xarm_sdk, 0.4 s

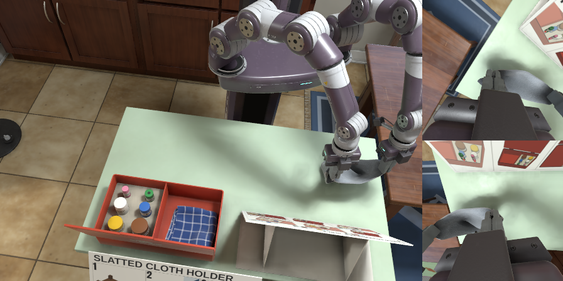R 463 89 161, 9 7 -99, -12 -99 -8, 6. L 465 257 162, 10 2 -99, 14 -99 0, 6. Base. Camera 984 -412 1155, -57 11 -81, 15 99 3
right.set_servo_cartesian([462.8, 89.4, 161.4, -175.4, -4.6, -7.3])
right.set_gripper_position(50)
left.set_servo_cartesian([465.0, 257.1, 162.1, -179.8, -6.0, 8.2])
left.set_gripper_position(55)
base.move(0.0, 0.0, 0.0)

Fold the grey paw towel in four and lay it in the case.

right.set_servo_cartesian([462.8, 44.4, 237.9, -172.2, -8.3, -12.8])
right.set_gripper_position(59)
left.set_servo_cartesian([495.1, 211.5, 235.8, -177.9, -10.8, -9.6])
left.set_gripper_position(67)
base.move(-0.1, -0.1, 0.0)
